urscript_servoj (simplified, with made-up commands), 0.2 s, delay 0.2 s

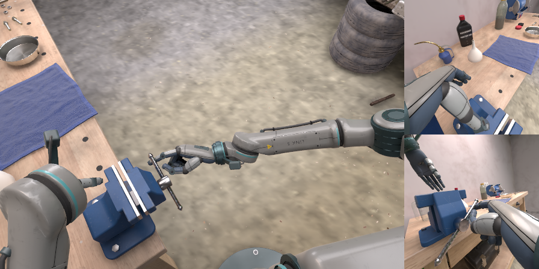R joints 63 12 81 84 18 -14 -77, 393 281 918, -44 76 -49, 65 64 41, 0, tips 33 78 95, 27 114 114, 5 29 74, -8 26 68, -19 29 64. L joints 119 127 84 140 23 120 -116, 345 469 1078, 42 -23 -88, -5 -97 23, 93, tips 15 10 122, 21 -103 119, 4 -105 123, -13 -106 119, -28 -102 98. Torso joints 845. Camera 112 232 1570, 52 -8 -85, -21 -98 -3
right: servoj([1.1041, 0.2120, 1.4071, 1.4692, 0.3113, -0.2521, -1.3403])
right: rq_move(255)
right: set_thumb([0.033, 0.078, 0.095])
right: set_index([0.027, 0.114, 0.114])
right: set_middle([0.005, 0.029, 0.074])
right: set_ring([-0.008, 0.026, 0.068])
right: set_little([-0.019, 0.029, 0.064])
left: servoj([2.0850, 2.2136, 1.4637, 2.4420, 0.3941, 2.0863, -2.0235])
left: rq_move(0)
left: set_thumb([0.015, 0.010, 0.122])
left: set_index([0.021, -0.103, 0.119])
left: set_middle([0.004, -0.105, 0.123])
left: set_ring([-0.013, -0.106, 0.119])
left: set_little([-0.028, -0.102, 0.098])
set_torso([0.845])

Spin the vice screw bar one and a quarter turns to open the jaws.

right: servoj([1.1183, 0.3141, 1.4328, 1.6856, 0.2784, -0.1226, -1.3789])
right: set_thumb([0.033, 0.079, 0.094])
right: set_index([0.032, 0.116, 0.112])
right: set_middle([0.005, 0.029, 0.075])
right: set_ring([-0.008, 0.026, 0.069])
right: set_little([-0.018, 0.029, 0.065])
left: servoj([2.0849, 2.2154, 1.4642, 2.4428, 0.3939, 2.0861, -2.0242])
